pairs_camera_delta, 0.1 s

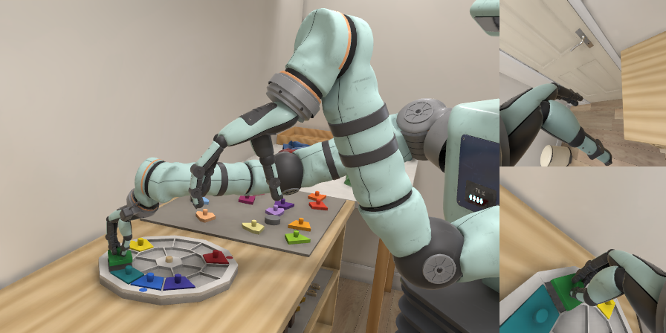R -274 176 1068, -8 96 25, -78 -22 58, 5, tips 13 30 104, 21 47 105, 5 49 105. L -14 33 595, -7 97 24, 93 -2 36, 81, tips 13 10 103, 18 -89 104, 3 -89 105. Base. Camera 504, 8 -97 -24

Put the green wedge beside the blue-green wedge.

R: position x=+0 y=+5 z=-1 rotation rx=-0.1 ry=+0.5 rz=+0.1 grip=-5 thumb thumb_x=+1 thumb_y=+12 thumb_z=-4 index index_x=-2 index_y=-6 index_z=-2 middle middle_x=-1 middle_y=-6 middle_z=-2 | L: position x=+0 y=+0 z=+0 | base forward=+0 left=+0 turn_left=+0.0
